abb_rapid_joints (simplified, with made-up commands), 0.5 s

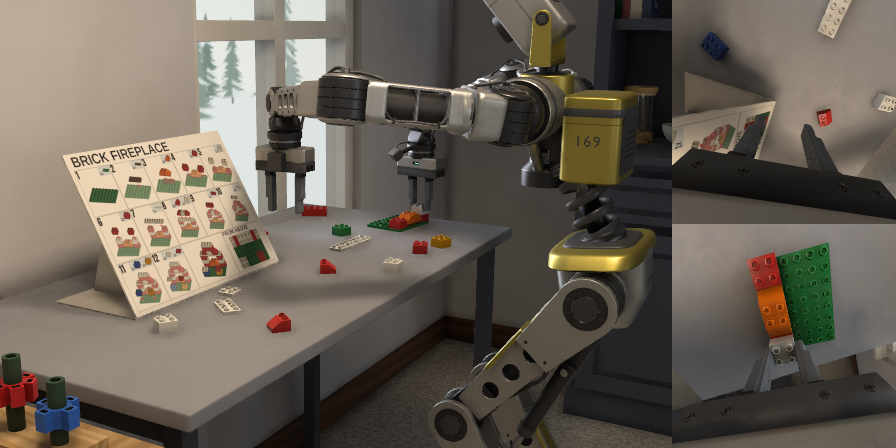R joints 100 54 -116 112 -91 71 -24, 404 -235 47, 0 0 -100, 99 -16 0, 30. L joints 101 47 -104 90 -83 84 -45, 489 250 122, 0 0 -100, -100 -6 0, 50. Torso joints 308. Base. Camera -439 1731 479, 47 -86 -22, -88 -48 0
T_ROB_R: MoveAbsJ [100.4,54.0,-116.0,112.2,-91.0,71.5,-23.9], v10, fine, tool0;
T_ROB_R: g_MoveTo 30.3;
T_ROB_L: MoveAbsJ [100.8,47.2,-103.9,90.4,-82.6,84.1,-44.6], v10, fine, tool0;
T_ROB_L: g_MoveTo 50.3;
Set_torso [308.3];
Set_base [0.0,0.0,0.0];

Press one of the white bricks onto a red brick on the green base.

T_ROB_R: MoveAbsJ [100.3,54.0,-116.1,112.2,-91.1,71.4,-23.9], v10, fine, tool0;
T_ROB_R: g_MoveTo 53.1;
